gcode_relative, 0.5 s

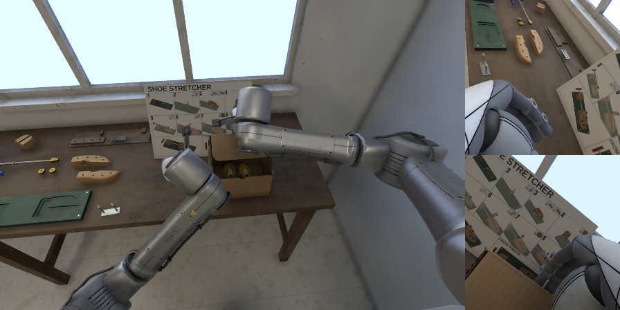R 647 -90 238, 0 0 -100, 100 0 0, 47, tips 13 15 134, 25 78 135, 6 78 136, -11 76 131. L 599 66 212, 66 -41 -63, -18 -90 39, 28, tips 15 -29 134, 25 -72 135, 7 -73 135, -12 -73 131. Base. Head -7 49. Camera 133 -10 755, 65 -8 -75, -12 -99 0

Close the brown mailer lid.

T1 G91 G1 X-24.5 Y-1.5 Z-27.0 A0.0 B-15.9 C-0.3 S29.7
T1 M100 (thumb) -0.8 0.4 0.1
T2 G91 G1 X42.7 Y70.6 Z-12.6 A-15.1 B11.1 C5.6 S28.0
